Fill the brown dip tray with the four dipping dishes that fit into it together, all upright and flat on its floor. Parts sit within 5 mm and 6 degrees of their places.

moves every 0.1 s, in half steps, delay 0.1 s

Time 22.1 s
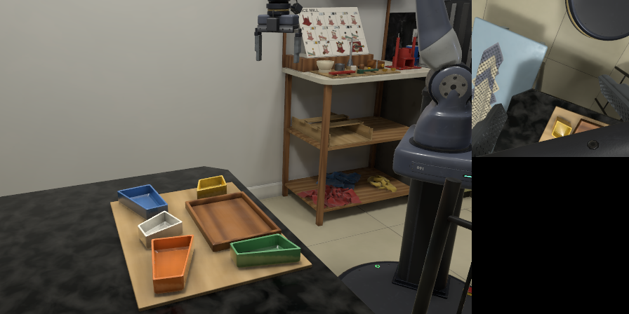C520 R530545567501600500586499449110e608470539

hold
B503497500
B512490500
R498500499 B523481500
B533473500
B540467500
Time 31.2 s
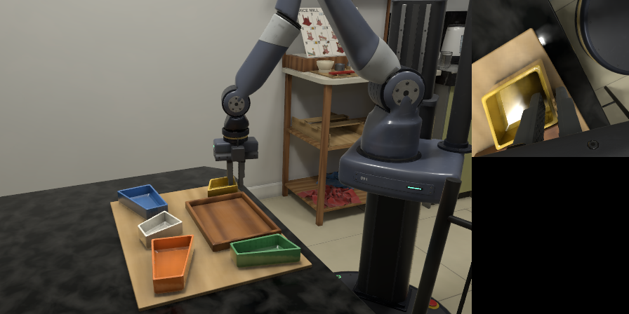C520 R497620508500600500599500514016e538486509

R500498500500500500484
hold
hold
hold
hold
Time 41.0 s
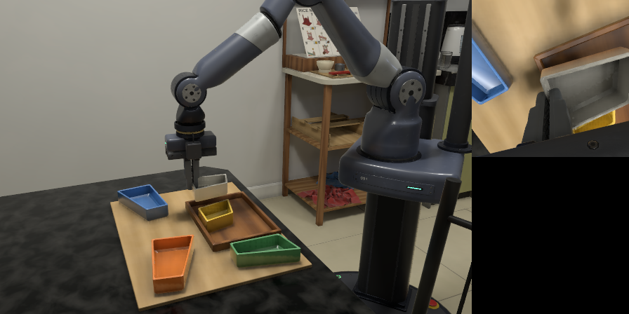C520 R471607478500600500596500529003e534493494

R502498501
hold
R500498500501500498500
hold
R502498501
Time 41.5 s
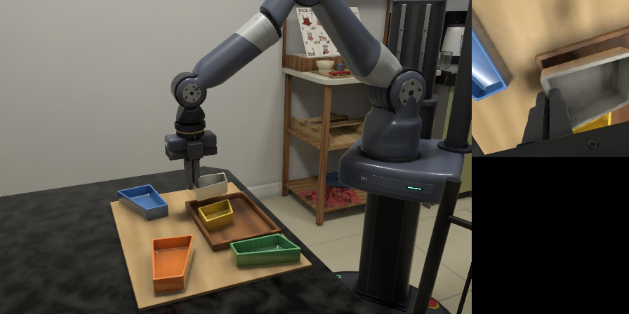C520 R471607478500600500594499534003e534493494

hold
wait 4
R503502502500498500500
R503506502
R502516501500498500500
R502524501
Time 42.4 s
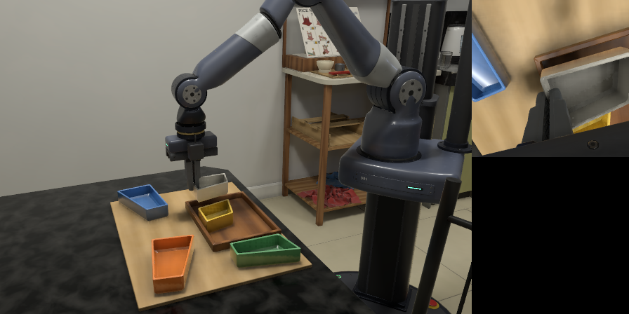C520 R472608479500600500594499535003e534493494

R502530501
R502532501
R500528500
R502524501
R502514501
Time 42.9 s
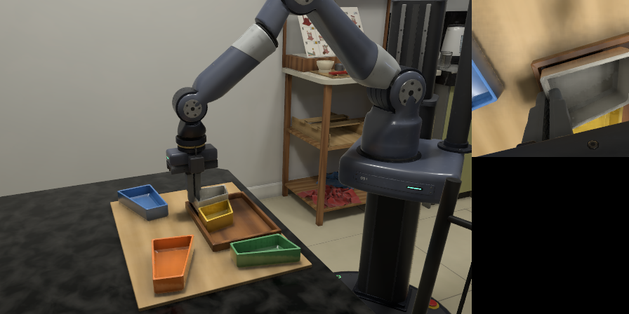C520 R472616479501600500594499535003e530497494

R502508501500500500523
hold
hold
hold
hold
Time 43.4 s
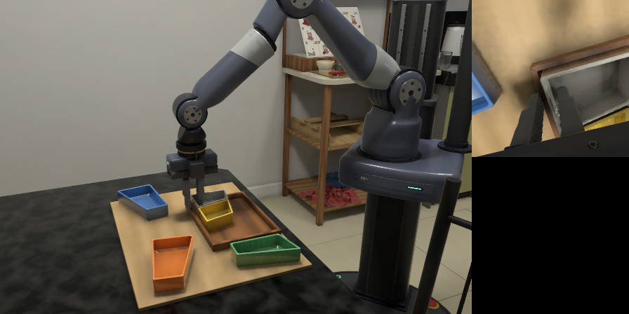C520 R472618479500600500594499535024e529499493

hold
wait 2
R503476499
R499456502
R487452509500498500500
R471460519500496500500
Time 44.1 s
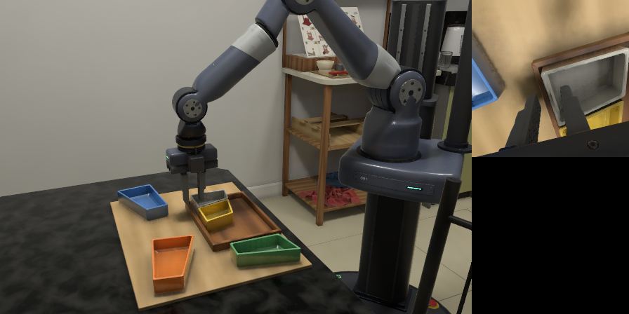C520 R472614479500600500594499535026e531496494

R446476532500492500500
R428490542500490500500
R423506546500490500500
R430512543500490500500
R448514533500492500500
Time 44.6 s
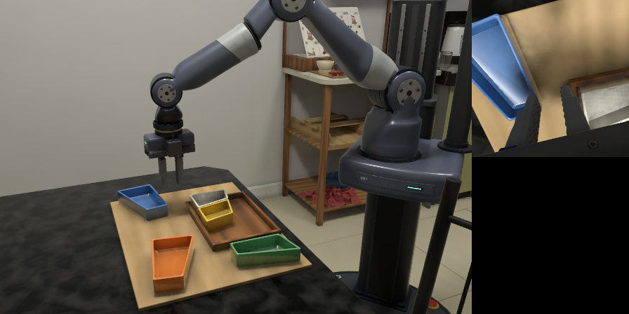C520 R456609488501600500591499542026e525502499

R467510522
R486504510501498503500
R496500502
hold
hold
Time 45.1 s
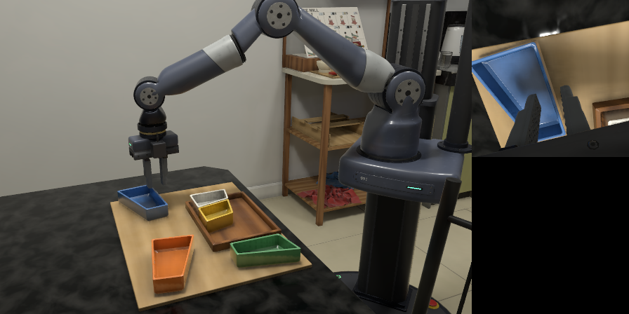C520 R448611493500600500589500546026e520509502

R503512499
R502526501
R502534501
R500532500500500500490
R501522498
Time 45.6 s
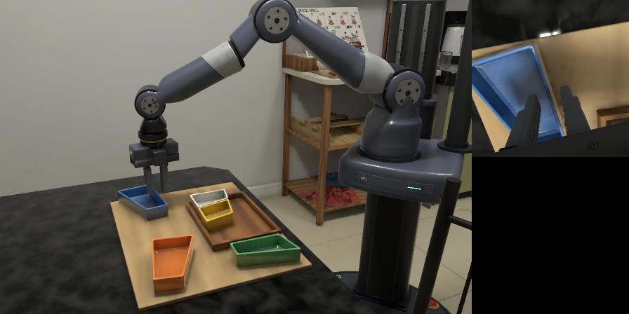C520 R448617493500600500589500546026e519512501

R503512499
R502506501
hold
R502498501
R503496499500500500484
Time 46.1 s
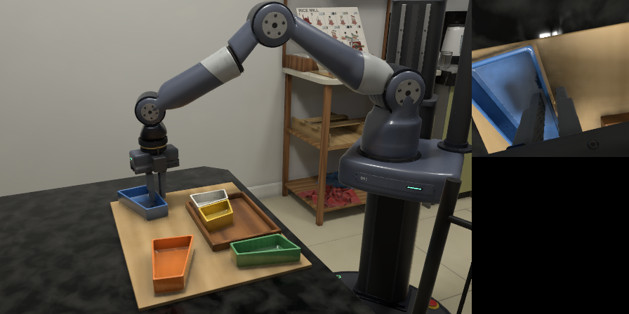C520 R448620493500600500589499546016e518514501

hold
hold
hold
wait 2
R502486501
R502472501
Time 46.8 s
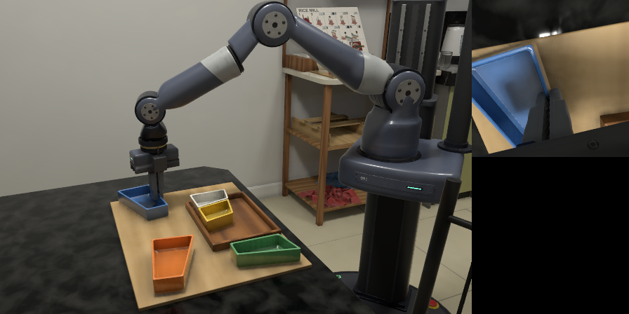C520 R448620493501600500589499546003e518514501

R502454501
R504442498499502502500
R516440486499514502500
R533448474500528500500
R558462454500548500500
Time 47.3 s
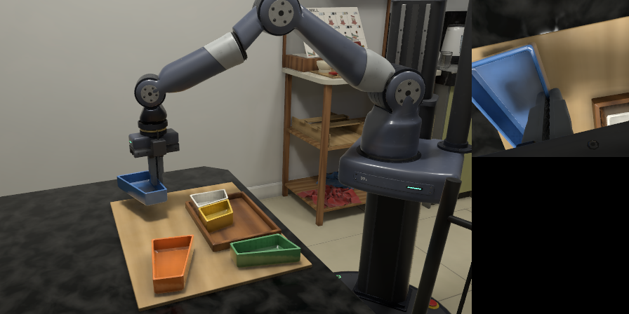C520 R449608491500600500591500542003e522507501

R576476437498564499500
R587484427498574499500
R593488424500580500500
R594492423499582502500
R594498423497582501500
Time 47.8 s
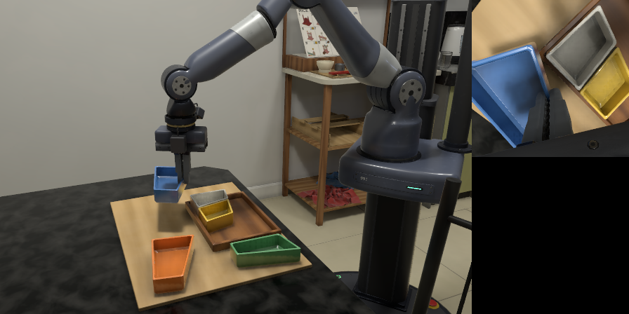C520 R469602474500600501598500481003e535492493

R596504421498582499500
R592510423498580499500
R586514429498574499500
R578514438498568499500
R557512456498550499500
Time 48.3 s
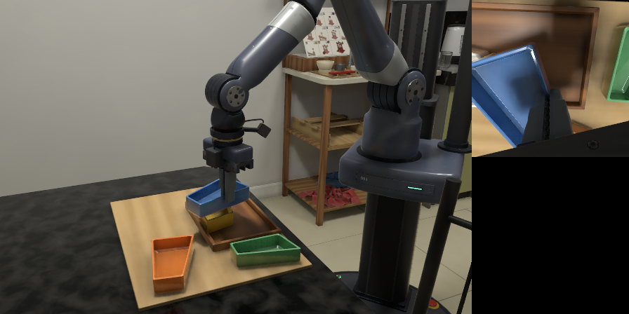C520 R494604453500600500559500419003e547485482

R534508472500532500500
R516502486500516500500
hold
R501498503
hold
